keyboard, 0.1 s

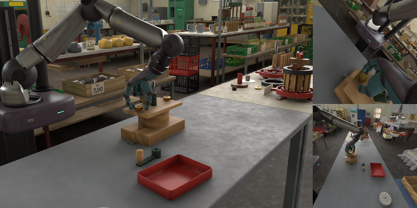R -63 318 1064, 0 100 0, -94 0 34, 38, tips 15 20 124, 24 74 125, 6 74 125, -10 40 66, -21 39 60. Base. Camera 446, 0 28 96, 100 1 0

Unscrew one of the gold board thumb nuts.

> x9 thumb 0 2 0 index 0 -2 0 middle 0 -3 0
